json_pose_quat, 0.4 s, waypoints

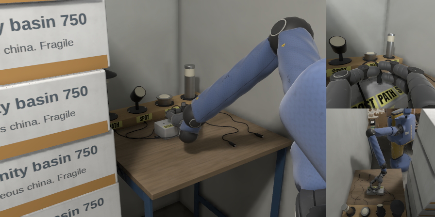R 659 -1038 96, 43 -90 -3, -90 -43 1, 0, tips 0 -14 159, 15 3 160, -15 13 161. Base. Camera 160 318 671, 37 -85 -37, -92 -39 -2
{"arm": {"position": [0.659, -1.038, 0.096], "rotation": [0.375, 0.610, -0.380, 0.586], "gripper": 0.000, "thumb": [0.000, -0.014, 0.159], "index": [0.015, 0.003, 0.160], "middle": [-0.015, 0.013, 0.161]}, "base": [0.000, 0.000, 0.000]}

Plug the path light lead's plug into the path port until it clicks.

{"arm": {"position": [0.659, -1.038, 0.091], "thumb": [0.000, -0.005, 0.154], "index": [0.015, -0.004, 0.156], "middle": [-0.015, 0.005, 0.157]}}
